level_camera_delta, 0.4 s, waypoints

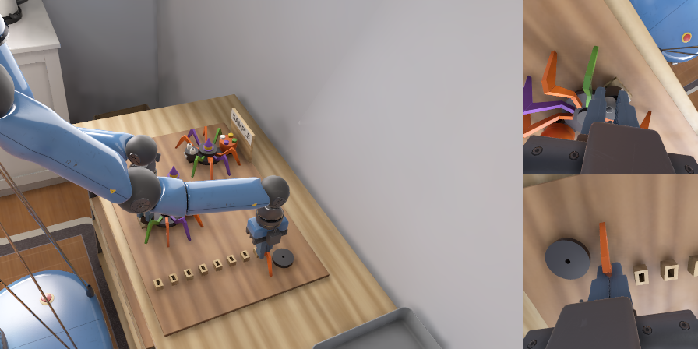R 128 1073 868, 0 100 0, -90 0 -44, 6. L -193 1054 953, 0 100 0, -92 0 39, 16. Camera 1119, 8 67 73, 99 -12 0

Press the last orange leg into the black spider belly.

R501501500500500500494 L500502500499500500515
